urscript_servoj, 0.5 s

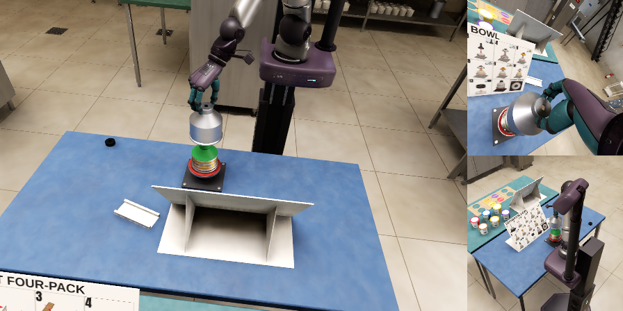R joints 37 17 -3 124 15 2 -14, 404 -272 320, 0 0 -100, 76 -65 0, 37, tips 15 20 124, 24 74 125, 6 72 125, -10 43 56, -22 42 51. Torso joints 887. Base. Camera 1227 -146 893, -73 -2 -68, -9 99 7
servoj([0.6536, 0.2919, -0.0544, 2.1614, 0.2618, 0.0415, -0.2438])
rq_move(156)
set_thumb([0.015, 0.020, 0.124])
set_index([0.024, 0.074, 0.125])
set_middle([0.006, 0.072, 0.125])
set_ring([-0.010, 0.043, 0.056])
set_little([-0.022, 0.042, 0.051])
set_torso([0.887])
set_base([0.000, 0.000, 0.0000])

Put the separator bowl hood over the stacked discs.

servoj([0.7175, 0.3878, 0.0159, 2.1746, 0.2503, -0.0665, -0.2484])
rq_move(197)
set_thumb([0.017, 0.044, 0.118])
set_index([0.022, 0.060, 0.123])
set_middle([0.006, 0.061, 0.122])
set_little([-0.021, 0.041, 0.051])
set_base([0.000, 0.000, 0.0001])
